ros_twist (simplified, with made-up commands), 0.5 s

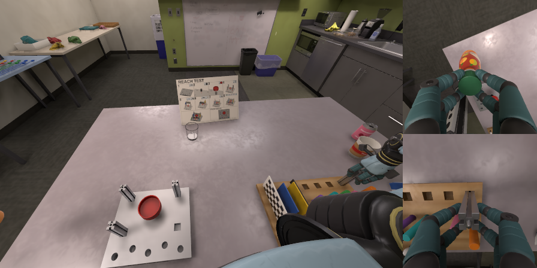R 110 -773 852, 0 0 -100, -36 -93 0, 20, tips 19 -19 131, 19 17 131, -19 14 130, -19 -14 130. L 491 470 1147, 0 0 -100, 74 -67 0, 16, tips 19 16 130, 19 -16 130, -19 -13 130, -19 12 130. Base. Camera 126 -35 1421, 64 -31 -70, -43 -90 0

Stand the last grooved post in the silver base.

right_twist: {linear: {x: 0.011, y: 0.008, z: 0.054}, angular: {x: 0.00, y: 0.00, z: 0.00}}
right_gripper: {position: 0.003}
right_thumb: {thumb_x: 0.000, thumb_y: 0.013, thumb_z: -0.004}
right_index: {index_x: 0.000, index_y: -0.015, index_z: -0.007}
right_middle: {middle_x: 0.000, middle_y: -0.015, middle_z: -0.005}
right_ring: {ring_x: 0.000, ring_y: 0.015, ring_z: -0.005}
left_twist: {linear: {x: 0.000, y: -0.001, z: 0.000}, angular: {x: 0.00, y: 0.00, z: 0.00}}
left_gripper: {position: 0.000}
left_thumb: {thumb_x: 0.000, thumb_y: 0.000, thumb_z: 0.000}
left_index: {index_x: 0.000, index_y: 0.000, index_z: 0.000}
left_middle: {middle_x: 0.000, middle_y: 0.000, middle_z: 0.000}
left_ring: {ring_x: 0.000, ring_y: 0.000, ring_z: 0.000}
cmd_vel: {linear: {x: 0.000, y: 0.000}, angular: {z: 0.000}}
